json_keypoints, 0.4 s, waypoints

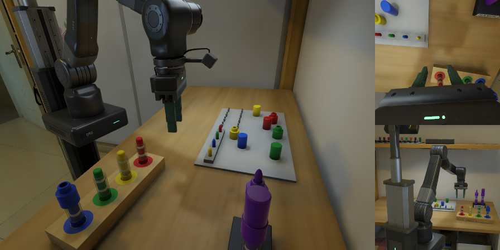R 636 -70 161, 0 0 -100, 44 -90 0, 50. Base. Camera 934 -409 370, -55 71 -44, 81 59 -5
{"arm": {"points": [635.8, -69.9, 280.9, 620.4, -38.4, 160.9, 651.5, -101.3, 161.0]}, "base": [0.0, 0.0, 0.000]}

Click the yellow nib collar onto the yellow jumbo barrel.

{"arm": {"points": [664.4, 73.8, 251.1, 652.8, 106.9, 131.1, 676.9, 41.0, 131.1]}, "base": [0.1, 0.0, 0.000]}
